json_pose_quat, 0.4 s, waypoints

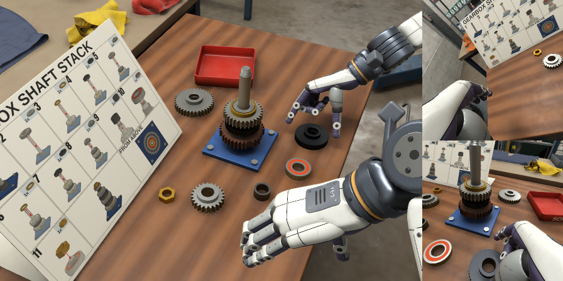R 498 -307 775, 15 48 -86, 96 -29 0, 63, tips 15 -7 125, 15 100 125, 6 44 74, -10 41 66, -22 40 59. L 543 121 929, 0 0 -100, -100 0 0, 96, tips 15 12 123, 21 -106 124, 4 -106 125, -13 -107 122, -28 -104 102. Base. Camera 600 469 1435, 11 -72 -69, -99 -16 0
{"right": {"position": [0.498, -0.307, 0.775], "rotation": [0.154, -0.775, -0.576, -0.209], "gripper": 0.063, "thumb": [0.015, -0.007, 0.125], "index": [0.015, 0.100, 0.125], "middle": [0.006, 0.044, 0.074], "ring": [-0.010, 0.041, 0.066], "little": [-0.022, 0.040, 0.059]}, "left": {"position": [0.543, 0.121, 0.929], "rotation": [0.000, 0.707, -0.707, 0.000], "gripper": 0.096, "thumb": [0.015, 0.012, 0.123], "index": [0.021, -0.106, 0.124], "middle": [0.004, -0.106, 0.125], "ring": [-0.013, -0.107, 0.122], "little": [-0.028, -0.104, 0.102]}, "base": [0.000, 0.000, 0.000]}

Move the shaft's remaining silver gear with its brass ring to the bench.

{"right": {"position": [0.578, -0.315, 0.842], "rotation": [0.140, -0.812, -0.523, -0.219], "gripper": 0.064, "middle": [0.006, 0.043, 0.074], "little": [-0.021, 0.040, 0.060]}}
